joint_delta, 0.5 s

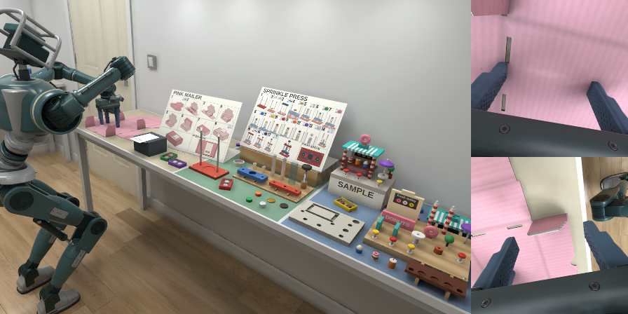R joints 125 15 -115 107 -60 68 -12, 379 -19 91, 1 0 -100, -100 0 -1, 78. L joints 106 31 -115 93 -77 73 -124, 491 143 15, 1 0 -100, -1 -100 0, 96. Torso joints 257. Base. Camera -488 -1514 600, 74 55 -39, 62 -78 7

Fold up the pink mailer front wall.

R454486466505450453519500 L484497492495492485499501 T499
